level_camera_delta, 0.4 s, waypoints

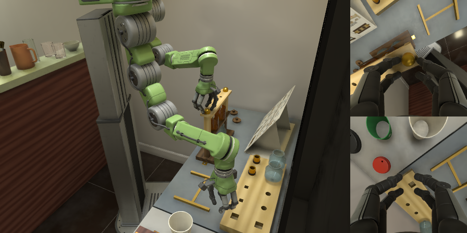R 121 747 633, 0 100 0, -44 0 90, 24, tips 19 -20 146, 18 20 147, -18 20 146, -18 -20 147. L 106 603 1082, -4 100 6, -85 0 -53, 33, tips 18 24 146, 18 -24 147, -18 -24 146, -18 24 146. Base. Camera 878, -3 51 86, 100 6 0

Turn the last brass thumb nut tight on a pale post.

R500500500i500500500m500500500r500500500 L496497496500464500499t500500501i500500500m500499500r500501500 B500500500
